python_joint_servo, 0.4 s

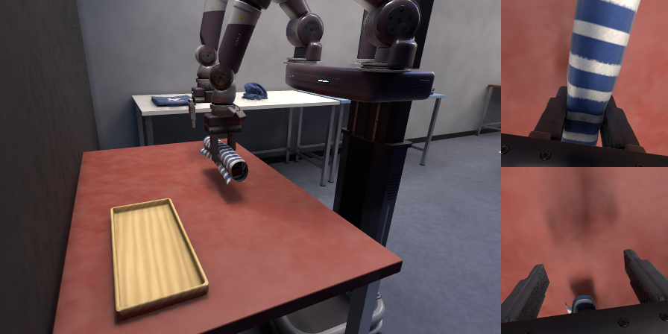R joints 7 35 29 103 -1 13 -97, 403 -233 934, 0 0 -100, -100 -1 0, 94. L joints -28 47 33 79 0 21 -62, 422 -4 887, 0 0 -100, 100 1 0, 40. Torso joints 823. Base. Camera 683 785 1174, -38 -85 -36, -92 40 3
right.servo_j([0.125, 0.618, 0.502, 1.797, -0.009, 0.222, -1.694])
right.gripper.move(0.094)
left.servo_j([-0.488, 0.812, 0.576, 1.381, 0.003, 0.370, -1.076])
left.gripper.move(0.040)
torso.move(0.823)
base.move(0.000, 0.000, 0.000)

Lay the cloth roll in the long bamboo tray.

right.servo_j([0.125, 0.619, 0.501, 1.796, -0.009, 0.223, -1.694])
left.servo_j([-0.488, 0.811, 0.575, 1.381, 0.003, 0.372, -1.077])
left.gripper.move(0.034)
base.move(0.011, 0.000, 0.000)
